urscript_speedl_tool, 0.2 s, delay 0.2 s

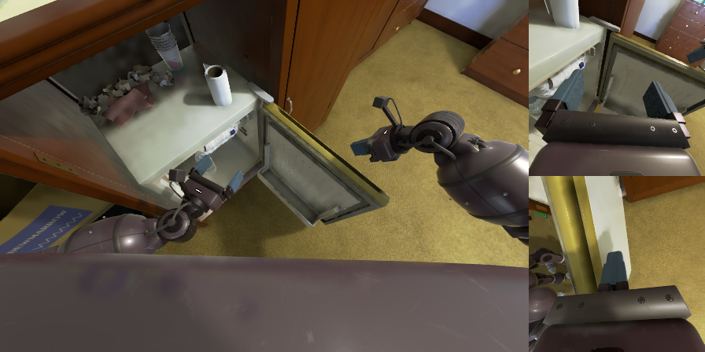R 273 451 262, -46 85 27, 71 17 68, 0. L -114 439 190, 48 11 87, 88 -8 -47, 94. Camera 1070, 0 93 36, 100 0 0

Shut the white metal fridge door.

speedl(in_tool([-0.003, 0.013, 0.051, 0.04, -0.33, 0.11]), a=5) # right
rq_move(255) # right
speedl(in_tool([0.048, -0.055, -0.219, -0.06, 0.11, 0.13]), a=5) # left
rq_move(1) # left
